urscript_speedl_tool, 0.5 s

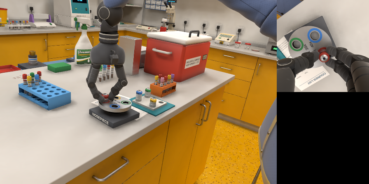R -79 302 727, 1 100 0, -95 1 -31, 12, tips 0 -18 176, 15 16 177, -15 16 177. Base. Camera 380, 4 36 93, 99 -10 0

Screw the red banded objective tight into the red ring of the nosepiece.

speedl(in_tool([-0.002, 0.001, -0.012, 0.00, 0.00, -0.22]), a=5)
rq_move(232)
set_thumb([0.000, -0.032, 0.013])
set_index([0.000, 0.025, 0.009])
set_middle([0.000, 0.023, 0.009])
set_base([0.000, 0.000, 0.000])
